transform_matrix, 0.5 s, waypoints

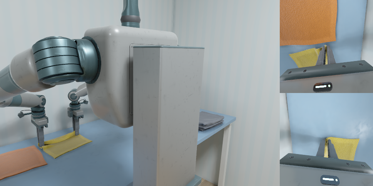R 698 -101 22, 3 0 -100, -100 0 -3, 12. L 695 118 22, 3 0 -100, 100 0 3, 8. Base. Camera -443 455 563, 69 -69 -22, -71 -71 1
right matrix: -0.003 -1.000 0.029 0.698 -1.000 0.003 0.003 -0.101 -0.003 -0.029 -1.000 0.022; gripper: 0.012
left matrix: 0.002 1.000 0.030 0.695 1.000 -0.002 0.000 0.118 0.000 0.030 -1.000 0.022; gripper: 0.008
base: 0.000 0.000 0.000

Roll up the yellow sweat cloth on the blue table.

right matrix: 0.000 -0.999 0.035 0.698 -1.000 0.000 -0.001 -0.100 0.001 -0.035 -0.999 0.023; gripper: 0.007
left matrix: 0.003 1.000 0.023 0.695 1.000 -0.003 -0.005 0.118 -0.005 0.023 -1.000 0.022; gripper: 0.007
base: -0.001 0.000 0.000
